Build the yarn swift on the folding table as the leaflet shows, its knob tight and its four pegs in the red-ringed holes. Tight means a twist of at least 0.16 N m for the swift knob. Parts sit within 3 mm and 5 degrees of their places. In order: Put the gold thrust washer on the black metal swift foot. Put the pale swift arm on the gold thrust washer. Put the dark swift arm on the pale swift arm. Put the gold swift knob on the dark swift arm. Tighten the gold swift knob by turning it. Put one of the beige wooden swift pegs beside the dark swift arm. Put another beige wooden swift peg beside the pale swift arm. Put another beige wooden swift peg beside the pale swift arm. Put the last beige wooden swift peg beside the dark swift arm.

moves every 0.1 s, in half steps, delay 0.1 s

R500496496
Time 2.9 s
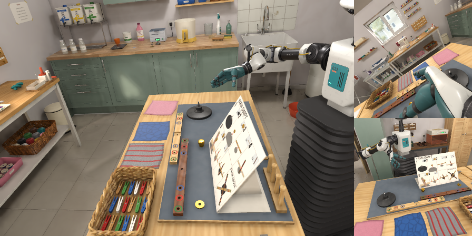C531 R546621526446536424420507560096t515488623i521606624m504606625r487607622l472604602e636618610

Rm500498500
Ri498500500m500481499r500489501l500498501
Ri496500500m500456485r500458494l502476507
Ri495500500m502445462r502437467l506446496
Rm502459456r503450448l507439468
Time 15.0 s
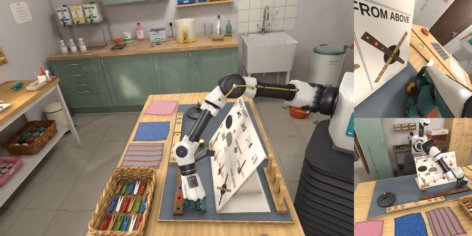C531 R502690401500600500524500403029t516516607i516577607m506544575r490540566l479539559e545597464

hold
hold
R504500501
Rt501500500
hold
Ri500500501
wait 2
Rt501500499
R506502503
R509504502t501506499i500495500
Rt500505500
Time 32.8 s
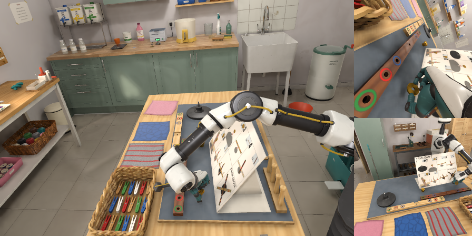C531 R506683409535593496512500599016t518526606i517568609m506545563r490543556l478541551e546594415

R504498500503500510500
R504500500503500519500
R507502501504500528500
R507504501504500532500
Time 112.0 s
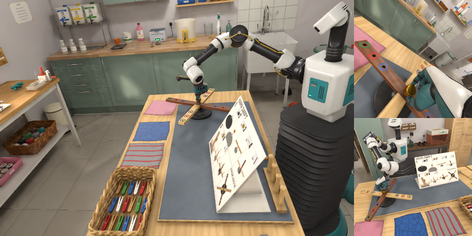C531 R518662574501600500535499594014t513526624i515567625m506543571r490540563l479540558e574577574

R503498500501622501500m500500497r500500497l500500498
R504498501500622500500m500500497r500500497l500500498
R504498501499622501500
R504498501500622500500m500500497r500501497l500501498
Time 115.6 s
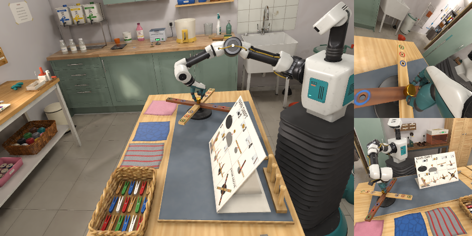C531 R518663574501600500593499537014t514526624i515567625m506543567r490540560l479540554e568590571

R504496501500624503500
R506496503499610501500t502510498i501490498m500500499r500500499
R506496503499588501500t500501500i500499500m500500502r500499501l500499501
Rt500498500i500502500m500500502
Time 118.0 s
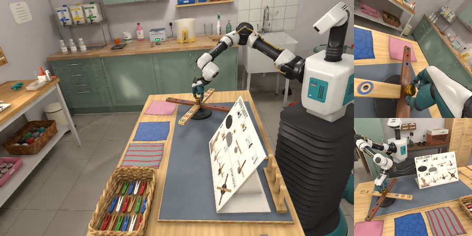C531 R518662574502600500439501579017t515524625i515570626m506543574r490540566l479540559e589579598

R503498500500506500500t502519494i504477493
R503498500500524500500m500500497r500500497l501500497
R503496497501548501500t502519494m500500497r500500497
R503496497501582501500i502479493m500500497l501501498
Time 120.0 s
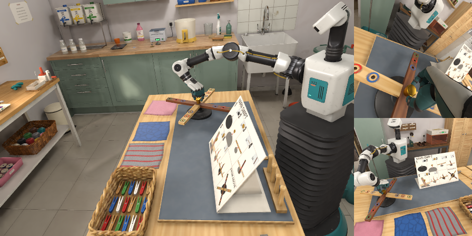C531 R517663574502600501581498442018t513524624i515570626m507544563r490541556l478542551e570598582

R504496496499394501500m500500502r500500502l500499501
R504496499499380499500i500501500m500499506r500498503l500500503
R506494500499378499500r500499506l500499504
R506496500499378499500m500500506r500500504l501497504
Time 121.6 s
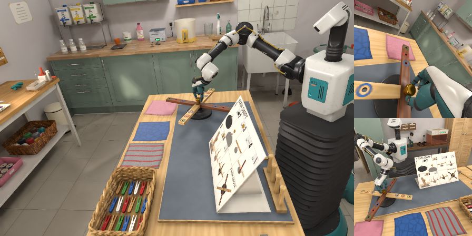C531 R518663575502600500447501585016t515525625i515569626m506543574r490540566l479539560e586576593

R500498497501606501500t502515496i502483495m500500497r500500497l501500497
R500498497503622500500t504521494i503478493
R500496497503624500500m500500497r500500497l501501497
R500496500501624501500t505521494i503480494m500500497r499500497l501500497
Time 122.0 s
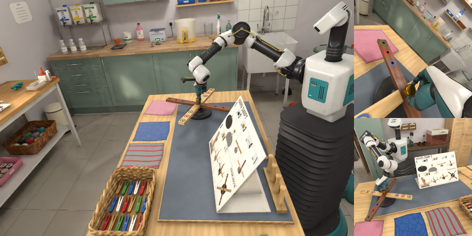C531 R518663574502600501515499599014t513526624i515567625m506543571r491540563l479539557e575576575

R500496500501624501500m500500497
R501496501501622501500t506520494m500500497r500500497l500500498
R501498501503622500500
R501498501503624500500m500500497r500501497l500500498
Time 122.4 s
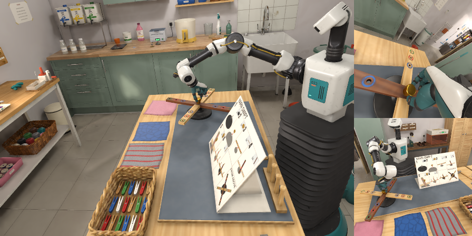C531 R518663574502600500583498556014t513526624i515567625m506543568r490540560l479539554e568589570

R503496503501624501500
R503496503501626501500t506520494m500500497r500501498l500501498
R504496504501620501500t504515496i502484496
R506496503503602500500t502505499i501495499m500500501r500500501l500500501
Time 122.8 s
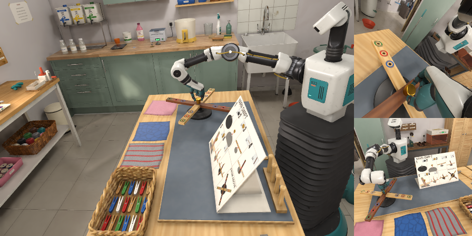C531 R517663574502600501599498487014t513527624i515567625m506543565r490541558l479540552e567597575

R506496503500572500500t500499500i500501500
R507496501500522500500t501497500i500503500
R507496501499472501500t501495500i500505500
R504496499499424501500t502495500i500505500m500500504r500500502l500500502
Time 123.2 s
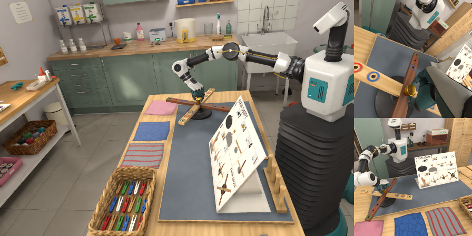C531 R518663574502600501583499445018t513524624i514570626m506543566r490541559l478540553e569598581

R504496496499394499500i500503499m500500506r500498503l501499503
R504496496499382499500t502499500m500500506r500498503l501498503
R506496497499378499500i500499500m500500504r500499503l501499503
R506494500499376499500l500500502
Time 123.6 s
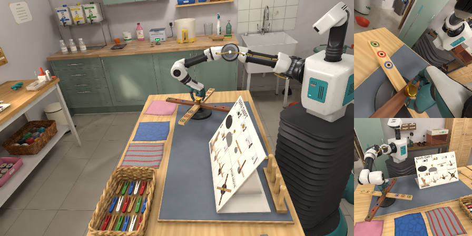C531 R517663574501600500599498511023t514520624i515574625m506543572r490539562l479538556e567593572

R506494500500376500500m500501502r500500502
R503494500500378500500r500500502l500500501
R503494500499378499500
R503494500499380499500r500501501l500501501
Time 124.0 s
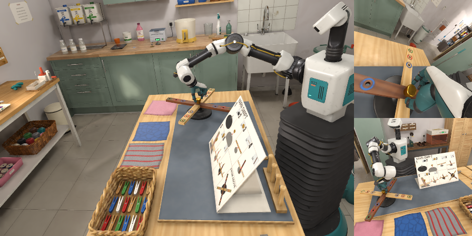C531 R518663574501600501558499582023t515520624i515574626m506544574r491539565l479538558e573579572

R504496499497380500500r500501501
R504496499499380501500
R504496499499382501500t500504500i500494500
R501496499499400501500
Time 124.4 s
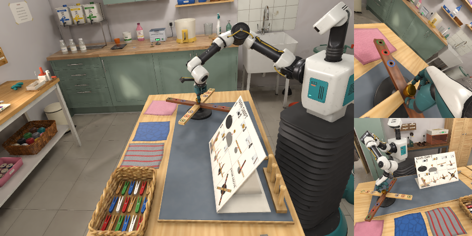C531 R518663574502600500489500599023t515520624i515574626m506544574r491540566l479539559e580574582

R501496499500426500500i500494500
R501496499500460500500t500503501i500494500
Ri500499500
Rt500502500i501495499
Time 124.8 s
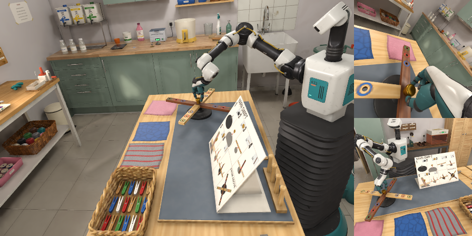C531 R518663575502600500440501580017t515524624i514569626m506544574r491540566l479539559e589579598

Rt501509497i502487496m500500498r500500498l500500499
Rt501516495i503479494m500500497r500500497l500500497
R503498497500512500500t502518495i504478493m500500497l501500497
R503496497500534500500t502519495i504478493m500500497r500500497
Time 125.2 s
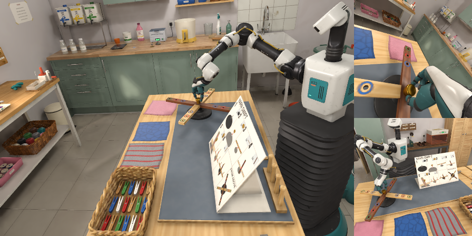C531 R518663575502600500439501579015t515526624i515568625m506544572r491540564l479539558e589579599

R503496497503566500500m500500497r500500497l501501498
R503496497503596500500m500500497l500500498
R501496496503614500500m500500497r499500497l500500498
R500498497501620501500m500500497l500500498
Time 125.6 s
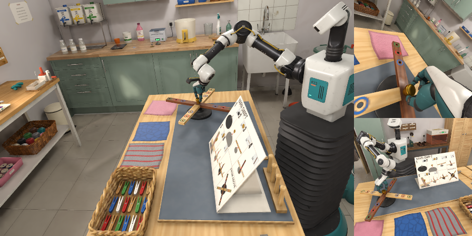C531 R518663574502600501485500599015t514526624i516567626m506544568r491540560l479540555e579574580

R501498499501622501500m500500497r500501497l500501498
R503496500501622501500t505519495m500500497r500501498l500501498
R503498500501622499500
R501498501501620499500t506519495m500501498r500501499l500501499
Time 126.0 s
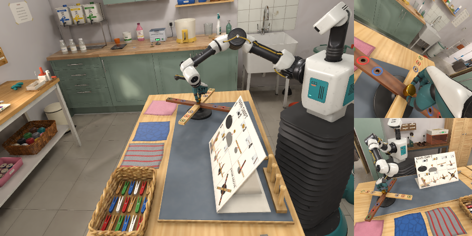C531 R518663574502600501563498578015t513526624i516567626m506544564r490541557l479541552e570584570

R501498501501622501500
R501496501501622501500
R503496503501624501500r499501499
R503498503500622500500
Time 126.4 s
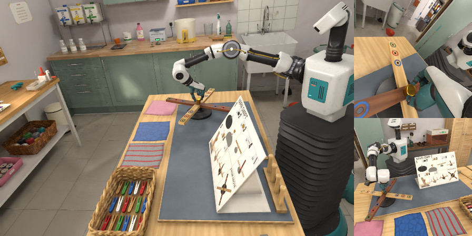C531 R518663574502600501599498517015t514526624i516567626m506545563r490541557l478541552e566594572

R504496504500612500500t503510498i501489497
R504496504500588500500t499500500i500500501r501499500
Rt500498500i500502500
R507498501500494500500t500496500i500504500
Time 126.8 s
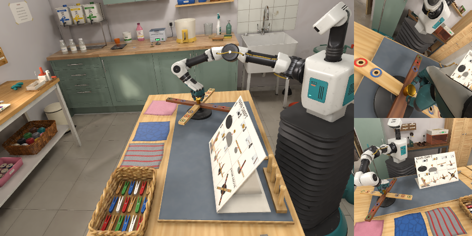C531 R517663574502600500582498443017t513525624i516569626m506545563r490541556l478542551e570599582

R506498500499444501500t501496500
R504498499499406501500t501497500
R506496497499386501500i500502500m500499505r499500503l500500502
R506494497499378499500m500498507r499499503l500499503
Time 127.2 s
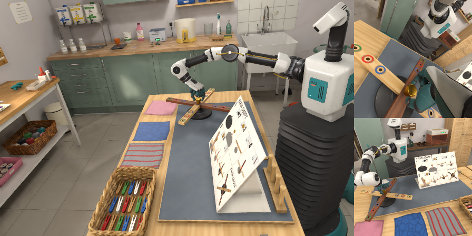C531 R517663574502600500596498471022t514521624i516572626m506545563r491541556l478542551e567599577

R506494500499378499500m500498508r500499507
R504494501500378500500i499500499m500500506l501498505
R504494501499376501500r500500504
R504494501499376501500t501500500m500501502r500500502l500500503
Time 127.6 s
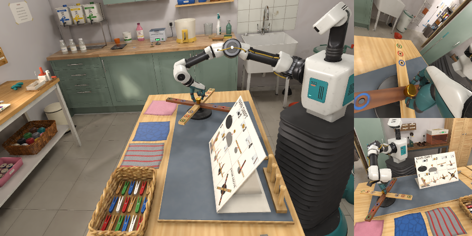C531 R518663574502600500587498550022t514521624i516573626m506543572r490540563l478540555e568588570

R504496501500376500500m500500502r500500502l500500502
R504496499500378500500
R503496497497378500500
R503496497497380500500
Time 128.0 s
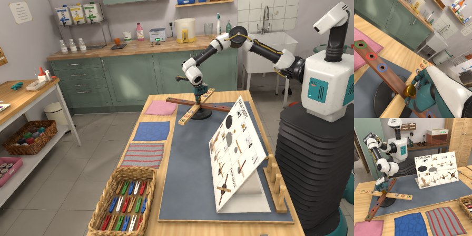C531 R518663574502600500509499600023t515521624i515573625m506543574r490540566l479539559e579574579

R503496500499392501500t500504500i500496500
R503496500499412501500
R503496497t500504500
R503496497501508501500t500504500i500496500
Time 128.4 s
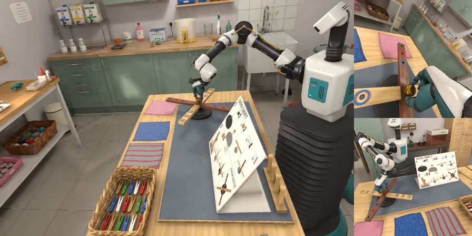C531 R518663575502600499445501583018t515524624i515570625m506543574r490540566l479539559e588578597

R500496497503558500500
R500496497503596500500i500498500
R500498497503614500500t501510498i501491498m500500498r500501498l500500499
R501498499503620500500t503517495i503484495m500500497r500500497l501500497
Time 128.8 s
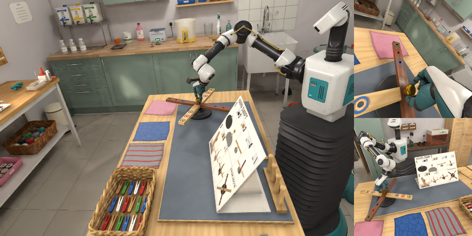C531 R518663574502600500474500597017t514525624i515569625m506543574r490540566l479539559e582574585

R503498500503622500500t503519494i502482494m500500497
R503496500501622501500t504520494i502481494m500500497r500500497l501501497
R501496501501624501500i502482495m500500497r500500497
R501496501500624500500t505520494m500500497l500500498
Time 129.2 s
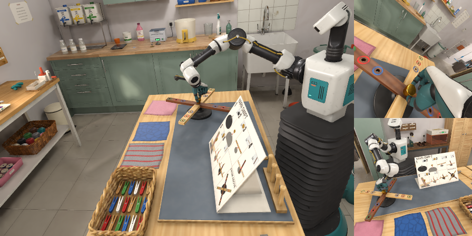C531 R518663574502600501562498578014t513526624i515567625m507543570r491540562l479540556e570584570

R503496500500622500500m500500497r499500497l500500498
R504496501500622500500
R504496501503622500500t505519495m500500497r500501497l500501498
R506496503503624500500
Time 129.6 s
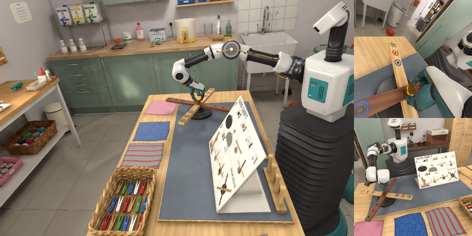C531 R517663574502600500600498507014t514527624i515568625m507543567r490540559l479540553e566597573

R506496503500610500500t502510498i501490498m500500499r500500499
R506496503500590500500t500501500i500501500m500500502r500499501l500499501
R507496501500546500500t500498500i500502500m500500502
R507498501499494501500t501497500i500504500
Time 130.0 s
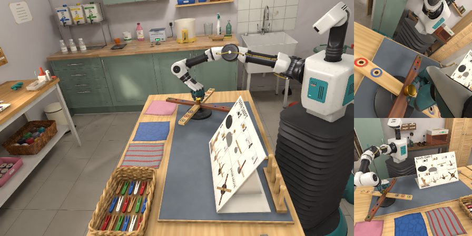C531 R517663574503600500584498446015t513526624i515568625m507543566r490540558l479541552e569599581

R506498500499444501500
R504496499499406501500
R504496496497388500500t501498500m500500502r500500502l500500502
R506496497499380499500m500500504r500500503l501499502
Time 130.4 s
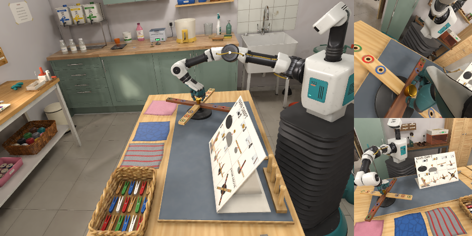C531 R517663574502600500596498471020t514523624i515572625m507543567r490540559l478540553e567598577

R506496500499376499500t501498500i500501500m500500505r500500503l501499503
R504494501499376501500m500500504l501499503
R504494501499376501500m500500503r500500502l500500502
R504494501499376501500r500500502l500500502
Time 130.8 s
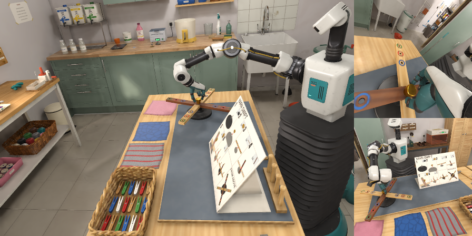C531 R518664574502600500587498550022t515521624i515573625m507543572r490540562l479539556e568588570

R503494500500378500500r500500502
R503494500499378499500r500500502l500500502
R504496499499378499500
R504496499499378501500r500501501
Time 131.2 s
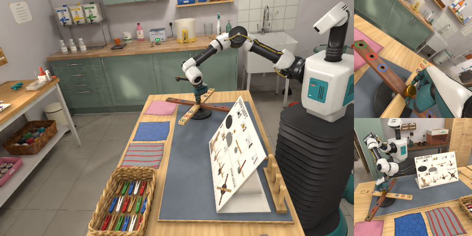C531 R518663575502600500520499598023t515521624i515573625m507543574r491540564l479539559e576576575

R503496497499390501500t500504500i500495500r500501501
R503496497499414501500
Rt500504500i500495500
R501498499500508500500t500503500i500499500
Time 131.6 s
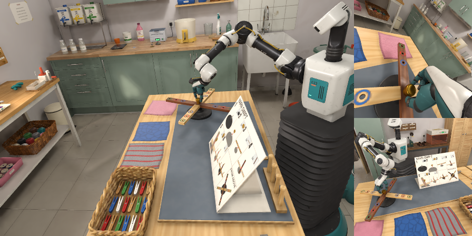C531 R518663574502600500448501586018t515523624i515570625m507543574r491540566l479539560e587577594

R501496499503558500500t500503500
R501496496503594500500t501505499i501493499
R500496497503614500500t502513497i502485496m500500497r499500497l500500498
R499498499501622501500t503519495i503480494l501500497
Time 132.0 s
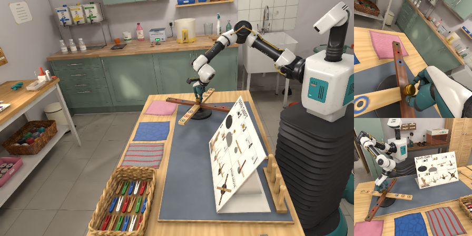C531 R518663574502600501474500597016t514525624i515569625m507543574r491540566l479539560e582574585

R500498500501624501500m500500497r500500497
R501496499501624501500t504519495i502481494m500500497r500500497l501501497
R501498499503622500500m500500497
R501498501503622500500m500500497r500500497l500500498
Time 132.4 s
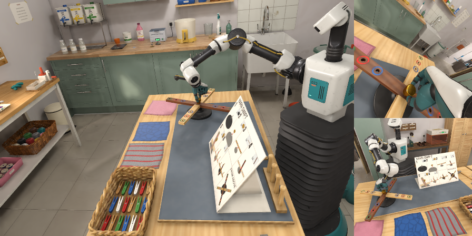C531 R518663574502600501554499584014t513526624i516567625m507543570r490540562l479539556e572580571

R501498501501622501500m500500497r500501497l500500498
R504496501501624501500
R504496501500624500500t505519495m500500497r500501497l500501498
R503498503500624500500
